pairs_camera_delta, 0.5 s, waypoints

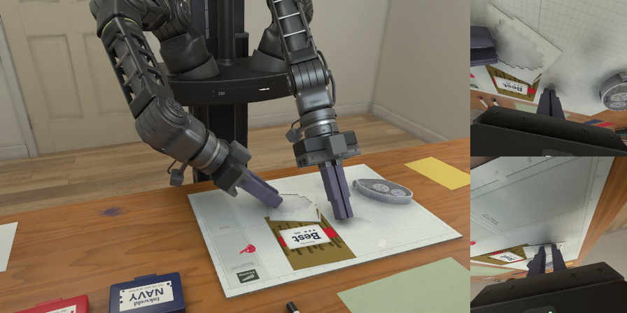R 72 79 703, 73 51 45, -22 -44 87, 16. L 197 102 659, 22 96 -16, 94 -16 30, 2. Camera 412, -1 -89 -45

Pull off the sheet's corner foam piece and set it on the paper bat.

R: position x=+0 y=+0 z=+0 | L: position x=+7 y=-6 z=-2 rotation rx=+0.1 ry=-7.6 rz=-3.9 grip=+3
